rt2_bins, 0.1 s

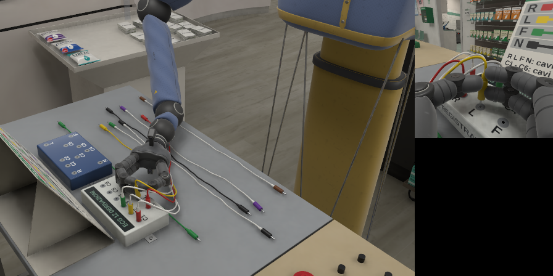R 787 -127 83, 84 54 -3, 54 -84 0, 1, tips 0 -13 159, 15 10 161, -15 11 160. Base. Camera 1382 607 836, -64 -55 -54, -67 75 3

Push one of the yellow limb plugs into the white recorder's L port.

0 126 128 127 126 127 128 255 128 128 128 128 128 128 128 128 128 128 128 128
